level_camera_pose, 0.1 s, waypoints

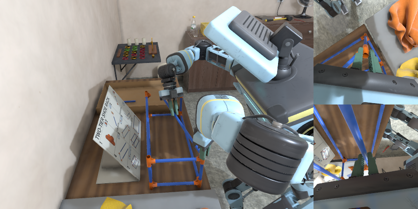R 68 591 811, 15 86 -49, 95 1 31, 11. L 157 573 521, -1 100 0, -66 0 -75, 15. Base. Camera 770, -2 55 83, 100 3 0
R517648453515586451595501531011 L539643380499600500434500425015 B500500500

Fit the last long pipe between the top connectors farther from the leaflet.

R523648454510586449598501521000 L539643380499600501436500423000 B500499500
